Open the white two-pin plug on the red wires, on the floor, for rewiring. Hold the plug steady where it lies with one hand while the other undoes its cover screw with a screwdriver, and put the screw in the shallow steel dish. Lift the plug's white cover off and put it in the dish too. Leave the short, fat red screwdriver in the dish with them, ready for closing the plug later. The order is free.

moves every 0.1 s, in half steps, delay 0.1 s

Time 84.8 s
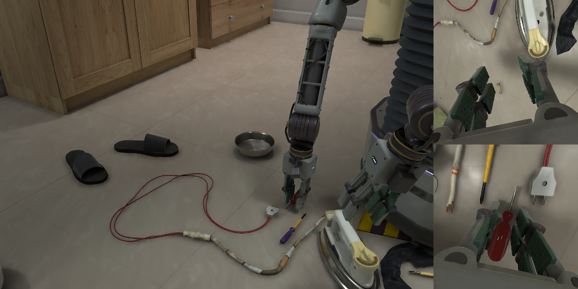C529 R552678487497600496420500560028e580533534 L566623404470594515595529513050e674530372

R502436496501508495500 L509488541521480504500
R504440491502516492500 L511486547524476505500
R503452485502524487500 L512486549524474505500
R501462478503528485500 L512486549524474505500
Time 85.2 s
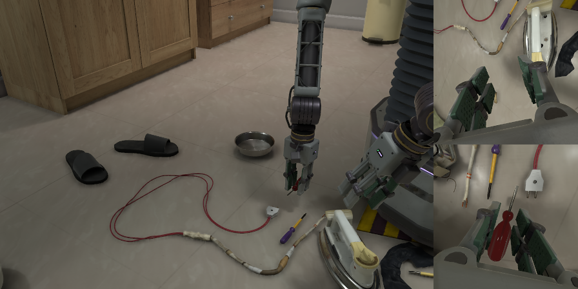C529 R553665486499600496424502565028e570524543 L568621413464590524591528532050e680533373

R501468478503530482500 L510486550525474507500
R503468477503532482500 L512488549526476506500
R503468477503532482500 L512486549525476504500
R503470477504532484500e495494487 L512484549524474505500
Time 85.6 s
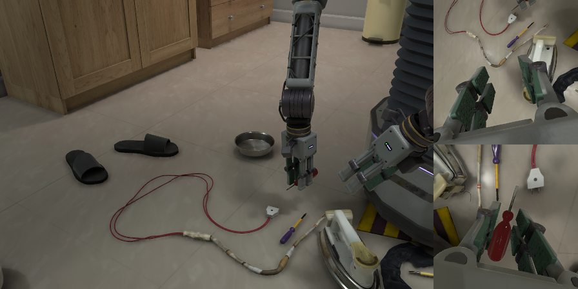C529 R553658481511599497441509580028e569523543 L571618424455583532581523553050e687536376

R501470478504532484500 L510486550525474507500
R500468477503530485500 L512488549525474507500
R503468477502530483500 L512486549524476505500
R503470477503532482500 L511486547524476505500
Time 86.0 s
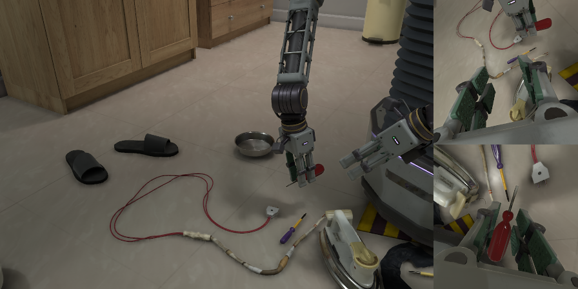C529 R553653477521598497460512591028e567522541 L572616433447576537570516570050e695541382

R503470477504532484500 L510486545524476505500
R503468477504532484500 L509490541519478505500
R503468477502532483500 L507490528514484504500
R503468477502532483500 L505494518508490502500
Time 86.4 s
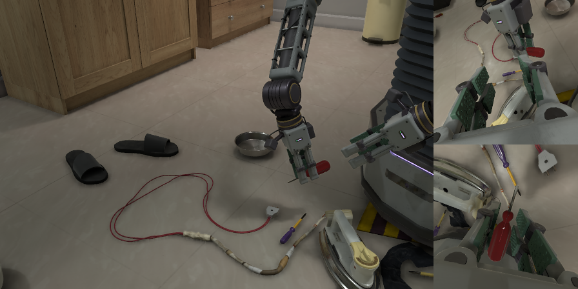C529 R554647472532594493484513598028e567521541 L575614443437568539556504583050e703545390

R503470477504532484500 L502496508504496502500
R502468476504532484500e497496490
R502468476502530483500e496496493
R502468476502530483500
